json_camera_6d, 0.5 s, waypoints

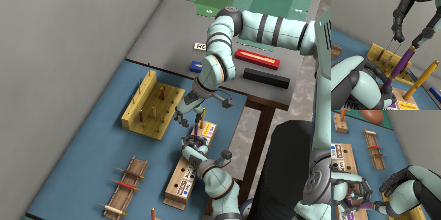R 72 33 1244, 17 58 79, -96 26 2, 18, tips 13 23 104, 18 54 105, 3 54 105. L 91 78 1320, 19 -61 77, 98 15 -13, 0, tips 14 -30 90, 15 -47 92, 5 -37 54. Base. Camera 1999, 0 -62 -78
{"right": {"position": [0.072, 0.033, 1.244], "rotation": [0.200, 0.767, -0.609, -0.964, 0.264, 0.016], "gripper": 0.018, "thumb": [0.013, 0.023, 0.104], "index": [0.018, 0.054, 0.105], "middle": [0.003, 0.054, 0.105]}, "left": {"position": [0.091, 0.078, 1.320], "rotation": [0.034, -0.779, -0.626, 0.981, 0.147, -0.129], "gripper": 0.000, "thumb": [0.014, -0.030, 0.090], "index": [0.015, -0.047, 0.092], "middle": [0.005, -0.037, 0.054]}, "base": [0.000, 0.000, 0.000]}

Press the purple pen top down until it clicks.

{"right": {"position": [0.073, 0.033, 1.245], "rotation": [0.201, 0.768, -0.609, -0.965, 0.263, 0.013], "gripper": 0.014, "thumb": [0.014, 0.027, 0.104], "index": [0.018, 0.053, 0.105], "middle": [0.003, 0.055, 0.105]}, "left": {"position": [0.091, 0.078, 1.319], "rotation": [0.034, -0.779, -0.626, 0.981, 0.147, -0.129], "gripper": 0.000, "thumb": [0.014, -0.030, 0.090], "index": [0.015, -0.048, 0.092], "middle": [0.005, -0.037, 0.054]}, "base": [0.000, 0.000, 0.000]}
